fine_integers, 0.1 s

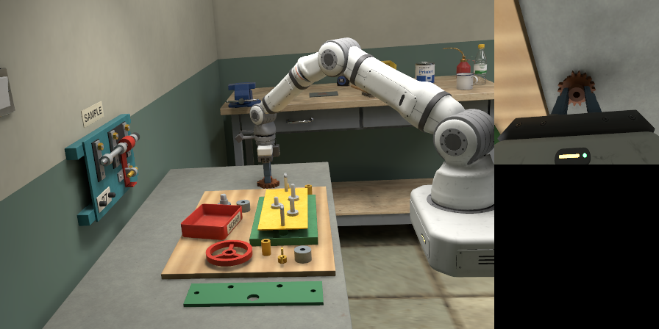R 580 -440 28, 0 0 -100, 2 -100 0, 29. Base. Camera 389 1242 589, 15 -95 -29, -99 -13 -8
57994,-44045,2776,-31409,-373,40,2895,0,0,0

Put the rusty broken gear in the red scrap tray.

58778,-41712,4443,-31410,-236,43,0,3,1,-1
